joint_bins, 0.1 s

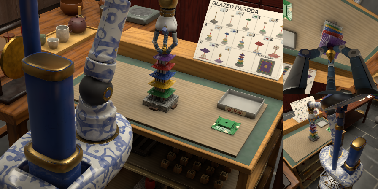R joints 6 17 3 92 -1 71 -85, 508 -26 1070, -1 0 -100, 13 99 -1, 19, tips 0 -18 146, 16 7 146, -14 10 146. Torso joints 523. Base. Camera -944 -722 1777, 76 42 -50, 50 -87 4

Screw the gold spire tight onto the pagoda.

123 128 122 128 130 128 172 8 128 128 128 128 128 128 128 128 128 128 128 128 128
